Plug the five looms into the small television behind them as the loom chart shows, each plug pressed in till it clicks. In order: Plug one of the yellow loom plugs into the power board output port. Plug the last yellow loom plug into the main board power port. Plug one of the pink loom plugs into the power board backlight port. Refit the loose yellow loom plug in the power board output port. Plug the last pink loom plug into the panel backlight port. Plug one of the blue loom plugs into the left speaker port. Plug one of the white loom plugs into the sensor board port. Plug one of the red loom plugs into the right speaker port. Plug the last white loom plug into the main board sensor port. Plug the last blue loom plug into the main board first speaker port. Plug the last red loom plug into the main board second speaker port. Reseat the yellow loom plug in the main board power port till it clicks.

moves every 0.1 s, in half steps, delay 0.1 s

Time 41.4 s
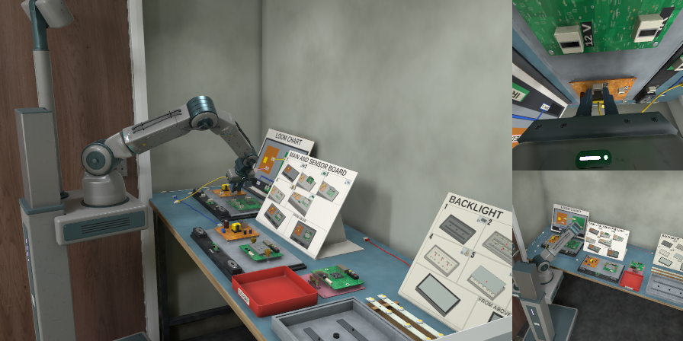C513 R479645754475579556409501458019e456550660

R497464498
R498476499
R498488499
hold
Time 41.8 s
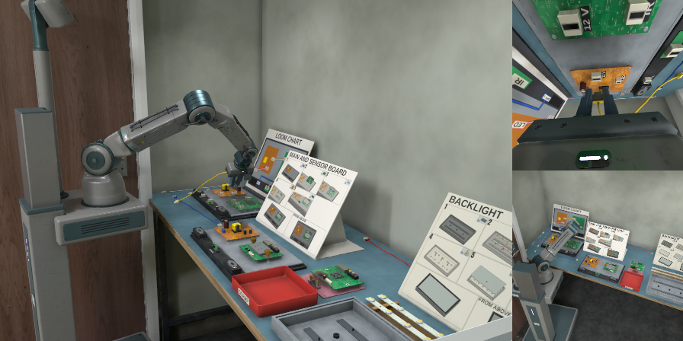C513 R479638754475579556409501458019e453544659

hold
R500500500
hold
hold
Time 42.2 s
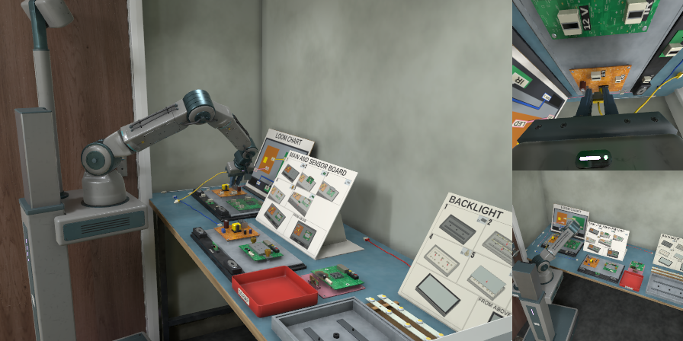C513 R479638754475579556409501458019e453544659

hold
R502508501
R502514501
R502520501
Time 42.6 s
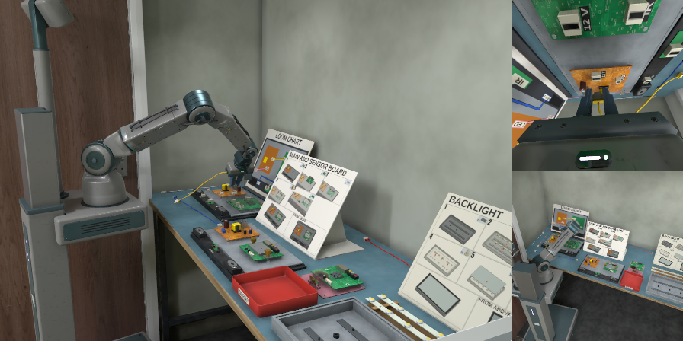C513 R479639754475579556409501458019e453545659

R503520499
R502518501
R500512500
R500510500
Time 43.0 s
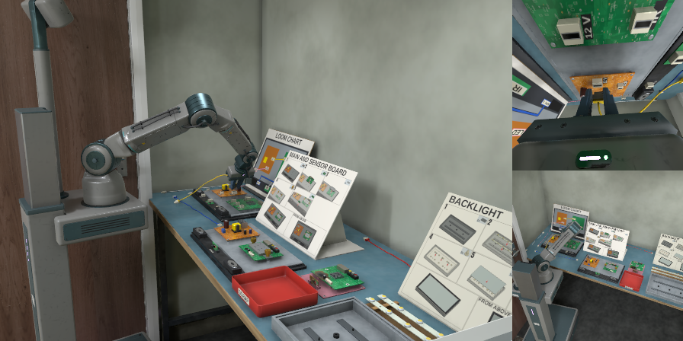C513 R479643754475579556409501458019e455547660

R500512500
R500516500
R500518500
R498518499
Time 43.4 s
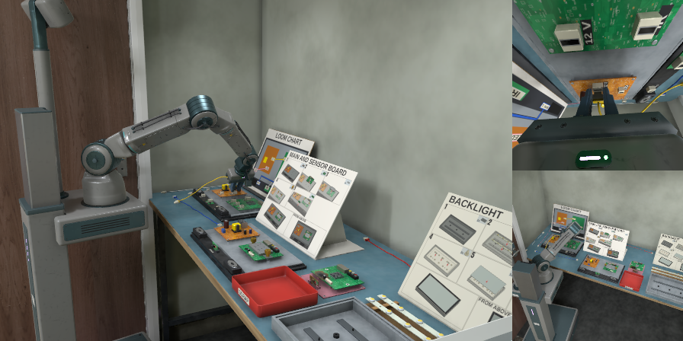C513 R479645754475579556409501458019e455549660

R500520500
R499520502
hold
hold
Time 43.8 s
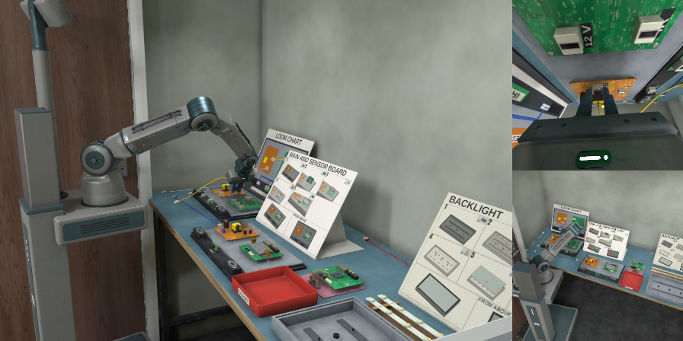C513 R479646754474578557409501458019e456550660

R499522502
R499524502
hold
R499526502
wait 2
R499510502
R499492502
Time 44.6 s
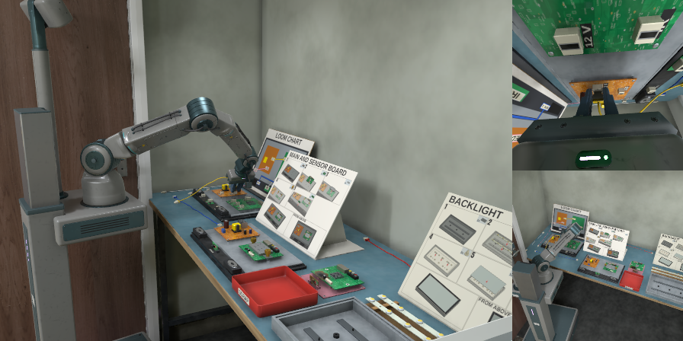C513 R479646754474578557409501458019e456551659

R499476502
R497460501
R497464498
R498474499
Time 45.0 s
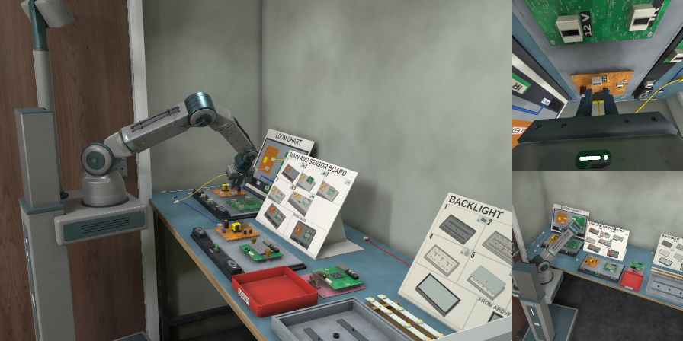C513 R479640754475579556409501458019e454547660

R498488499
R500494500
hold
R500500500
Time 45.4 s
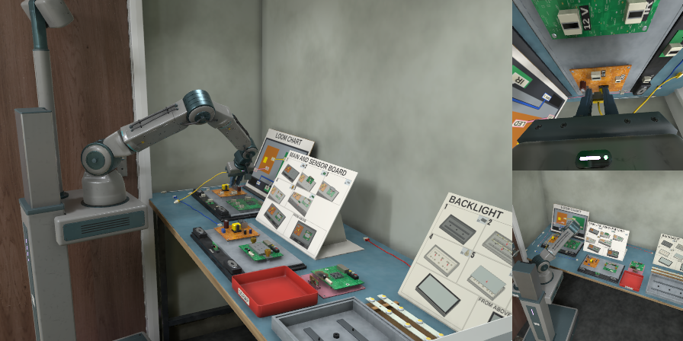C513 R479638754475579556409501458019e453544659

hold
hold
hold
R500508500491502496500
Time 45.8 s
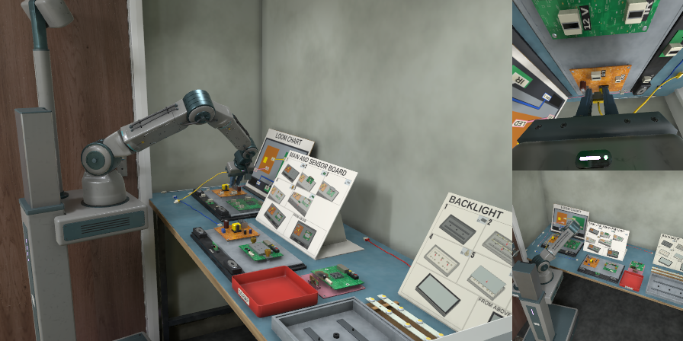C513 R479638754475579556409501458019e453544659

R501516498481502492500
R502520501476500489500
R503520499477500487500
R504518498484502492500
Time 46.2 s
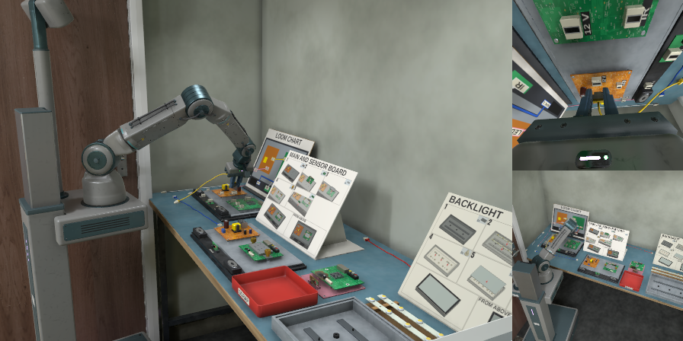C513 R479641754480587546409501458019e451541666

R502514497
R501510498
hold
hold
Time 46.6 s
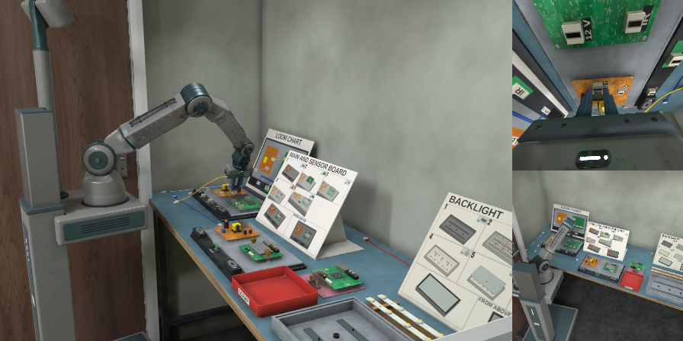C513 R480644753482589541409501459019e450539671

hold
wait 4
R501500498
R501502498
R500506500
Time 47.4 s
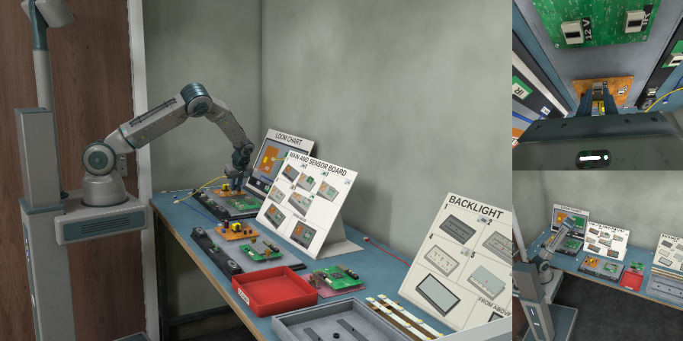C513 R480644753482589541409501459019e450539671

R500508500
R500510500
R500510500
R498512499
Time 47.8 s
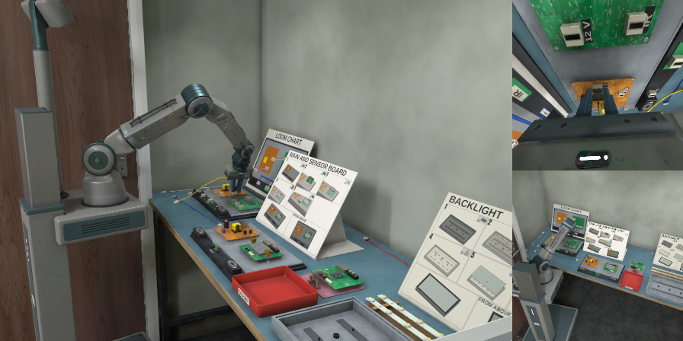C513 R480645753482589541409501459019e450540671

R500500500
hold
hold
hold
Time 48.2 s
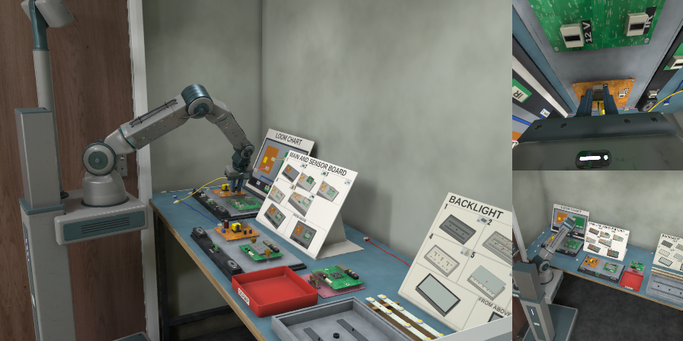C513 R480645753482589542409501459019e450540671

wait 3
R497500501
hold
hold
R497504501
R499508502
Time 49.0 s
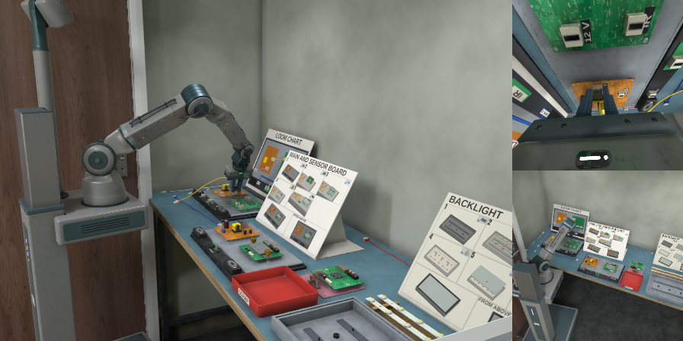C513 R480645753483589541409501459019e450540671

R500510500
R500512500
R500514500
R500500500500500500500
